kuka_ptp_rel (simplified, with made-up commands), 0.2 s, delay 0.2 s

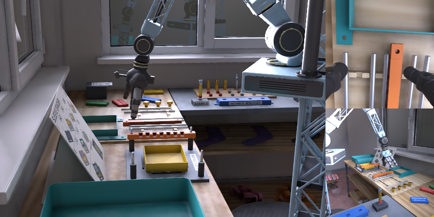R joints -27 37 -4 118 5 15 79, 626 244 113, 17 5 -98, 50 -86 4, 88, tips 0 -63 176, 30 124 157, 0 48 178, -30 125 157. Torso joints 513. Base. Camera -197 1828 627, 38 -88 -28, -92 -40 0

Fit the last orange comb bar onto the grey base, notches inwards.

PTP_REL {A1 0.83, A2 1.15, A3 0.39, A4 -0.54, A5 0.02, A6 -0.60, A7 -0.54}
GRIP(58.0)
SET_thumb({thumb_x 0.0, thumb_y 4.9, thumb_z 0.0})
SET_middle({middle_x 0.0, middle_y -7.1, middle_z 0.2})
